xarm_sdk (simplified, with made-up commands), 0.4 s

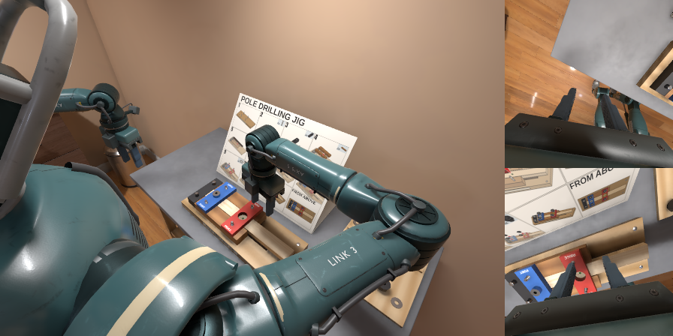R 419 -126 106, -1 0 -100, -37 -93 0, 49. L 364 305 143, -1 0 -100, 1 -100 0, 47. Base. Camera 35 -318 618, 65 37 -66, 48 -88 -2
right.set_servo_cartesian([418.9, -125.9, 106.5, 180.0, 0.3, -21.8])
right.set_gripper_position(381)
left.set_servo_cartesian([363.6, 305.3, 142.6, -179.8, 0.4, 0.4])
left.set_gripper_position(360)
base.move(0.0, 0.0, 0.0)

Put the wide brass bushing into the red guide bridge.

right.set_servo_cartesian([418.6, -220.4, 93.2, 179.9, 0.5, -18.9])
left.set_servo_cartesian([363.6, 305.4, 142.5, -179.8, 0.4, 0.4])
base.move(0.0, -0.1, 0.0)
